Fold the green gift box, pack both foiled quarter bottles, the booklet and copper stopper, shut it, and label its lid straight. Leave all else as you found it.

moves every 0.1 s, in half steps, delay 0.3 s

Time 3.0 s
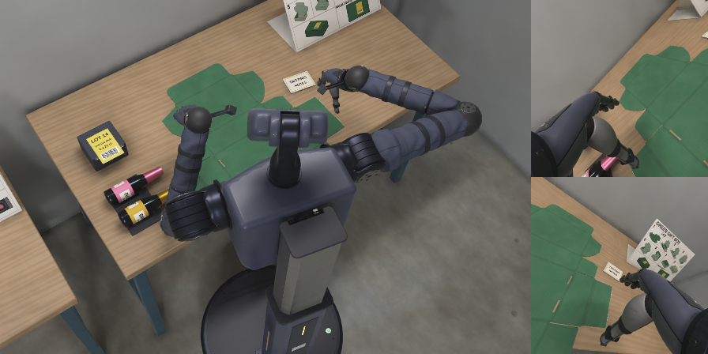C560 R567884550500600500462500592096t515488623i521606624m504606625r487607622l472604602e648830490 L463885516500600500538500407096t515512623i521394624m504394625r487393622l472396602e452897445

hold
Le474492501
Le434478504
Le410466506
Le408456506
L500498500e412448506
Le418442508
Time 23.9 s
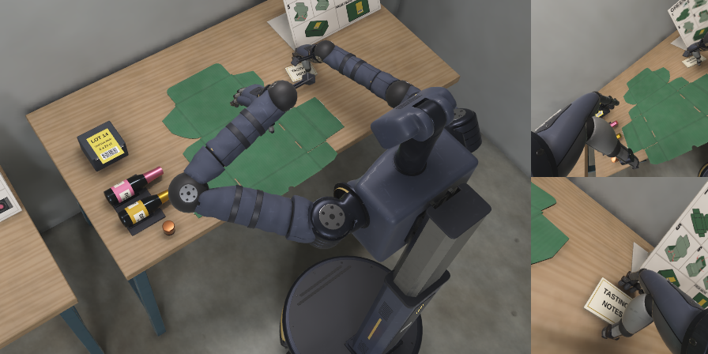C560 R551929618500600501458499591084t515497624i521597625m504596625r487597622l472596606e621869541 L509831492500600500560500420096t515512623i521394624m504394625r487393622l472396602e469809418

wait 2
R500488500
R500466500
R500452500
R502450501
R502462501
R500482500
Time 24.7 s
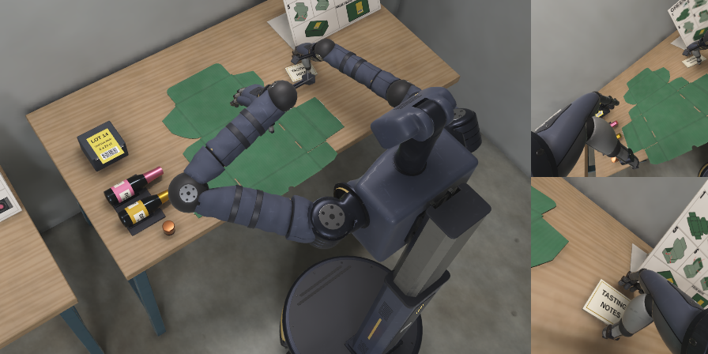C560 R551924618499600501458499591084t515497624i521597625m504596625r487597622l472596606e622868542 L509831492500600500560500420096t515512623i521394624m504394625r487393622l472396602e469809418

hold
hold
hold
L502500501
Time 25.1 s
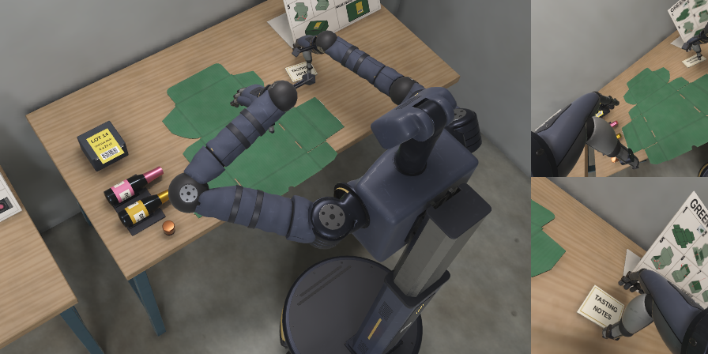C560 R551917618500600501458499591084t515497624i521597625m504596625r487597622l472596606e624867543 L509831492500600500560500420096t515512623i521394624m504394625r487393622l472396602e469809418

L500500507500502500500
L498502513503506500500e498520509
L494504521503508500500e496532515
L491508526504508501500e496536515
L490510530506510499500e498546519
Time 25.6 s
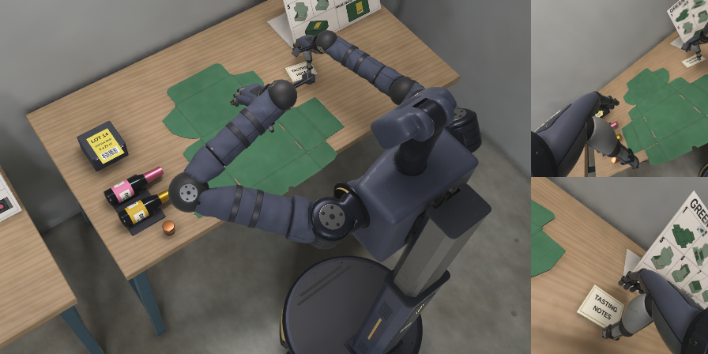C560 R551918618500600501458499591084t515497624i521597625m504596625r487597622l472596606e624867543 L509831493500600501558501419096t515512623i521394624m504394625r487393622l472396602e469811419

L486512535507510498500e500554520
Re500500500 L481516538507510498500e502560521
L475522539507510500500e504568518
L467528537507508500500e508578516
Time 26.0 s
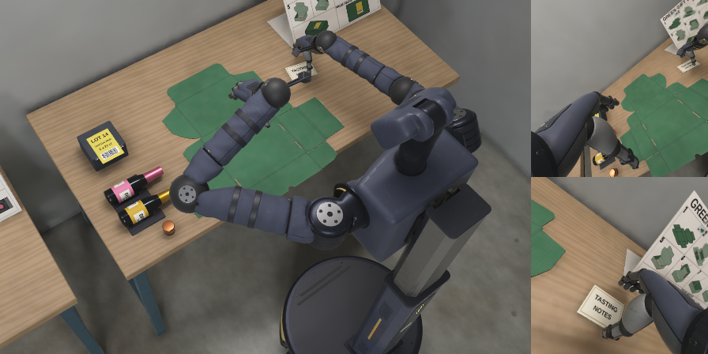C560 R551918618500600501458499591084t515497624i521597625m504596625r487597622l472596606e624868543 L507833500501600504552503415096t515512623i521394624m504394625r487393622l472396602e469820424

L460536533507506498500e513586512
L454544531e517590508
L446554525504500498500e523588502
L442564517501496498500e526590495
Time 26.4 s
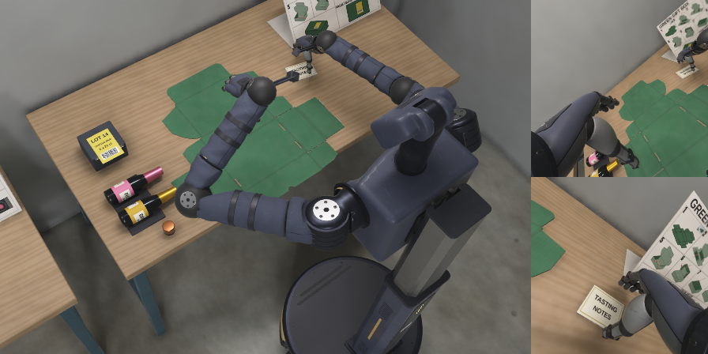C560 R551918618500600501458499591084t515497624i521597625m504596625r487597622l472596606e624868543 L500839508503600509547507412096t515512623i521394624m504394625r487393622l472396602e471837427

L438572506498494499500e532590491
L436580495496492499500e535586487
L438588486493490500500e537580481
L441590478492490501500e538572476
